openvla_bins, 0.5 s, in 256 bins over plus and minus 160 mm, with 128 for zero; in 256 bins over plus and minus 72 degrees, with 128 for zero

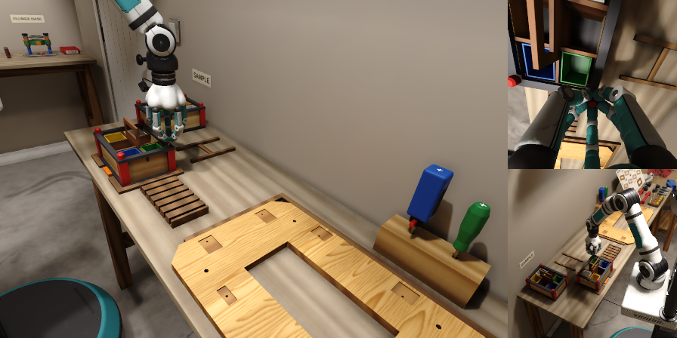R -243 -97 847, -7 86 51, 100 7 0, 13, tips 0 -14 146, 14 -5 145, 9 12 145, -9 12 145, -13 -4 145. Base. Camera 484, 7 -86 -51

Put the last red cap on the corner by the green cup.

128 131 127 128 128 128 0 128 128 128 128 128 128 128 128 128 128 128 128 128 128 128 128 128 128
